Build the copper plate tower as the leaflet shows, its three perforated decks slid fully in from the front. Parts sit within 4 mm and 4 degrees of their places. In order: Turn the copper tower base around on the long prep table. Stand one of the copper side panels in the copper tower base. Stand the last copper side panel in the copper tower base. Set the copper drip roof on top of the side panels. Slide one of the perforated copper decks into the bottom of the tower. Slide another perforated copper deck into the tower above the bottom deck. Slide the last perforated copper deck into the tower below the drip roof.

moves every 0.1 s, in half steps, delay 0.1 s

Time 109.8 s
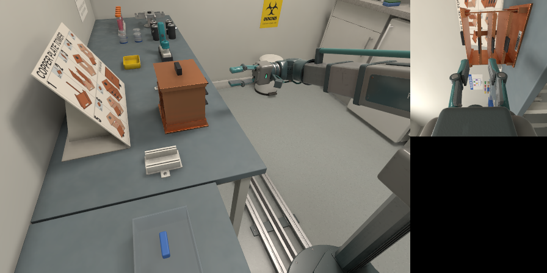C541 R528587428404500471500600500036e590580422

done
